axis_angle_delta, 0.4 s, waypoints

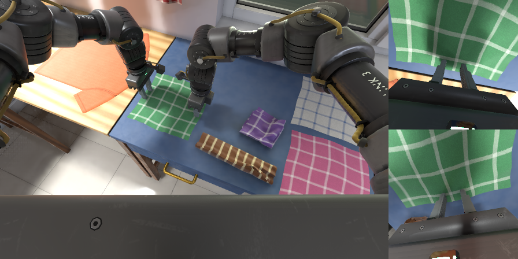R 529 -18 795, 2 3 -100, 92 -38 0, 34. L 614 192 795, -1 -3 -100, -93 37 0, 34. Base. Head 0 62. Camera 115 0 1410, 47 0 -88, 0 -100 0

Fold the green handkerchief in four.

right position: -0.1 0.0 -0.3
left position: 0.0 0.0 -0.3; rotation: 0.26 -0.95 -0.17 0.1
base: 0.0 0.0 0.0
head: -0.2 0.0
